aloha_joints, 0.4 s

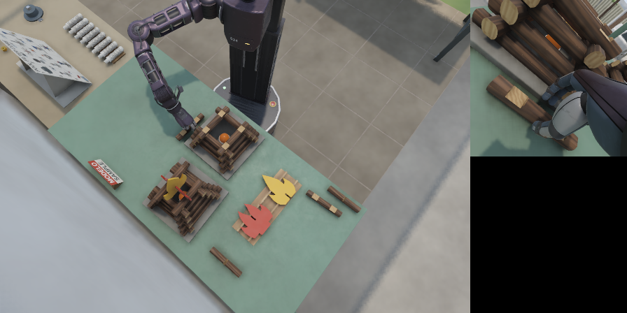R joints 84 48 -103 96 102 -40 -30, 502 -108 41, -1 0 -100, 35 94 -1, 35, tips 13 17 105, 20 64 106, 5 64 105, -8 33 55, -18 33 50. Torso joints 613. Base. Camera 939 285 1225, -29 -11 -95, -36 93 0
[1.474, 0.837, -1.790, 1.681, 1.787, -0.705, -0.523, 0.43, 0.013, 0.017, 0.105, 0.020, 0.064, 0.106, 0.005, 0.064, 0.105, -0.008, 0.033, 0.055, -0.018, 0.033, 0.050, 0.613, 0.000, 0.000, 0.000]

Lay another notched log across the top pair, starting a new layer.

[1.421, 0.823, -1.791, 1.650, 1.771, -0.670, -0.548, 0.29, 0.013, 0.022, 0.104, 0.020, 0.058, 0.105, 0.005, 0.058, 0.105, -0.009, 0.033, 0.055, -0.018, 0.033, 0.051, 0.613, 0.000, 0.000, 0.000]
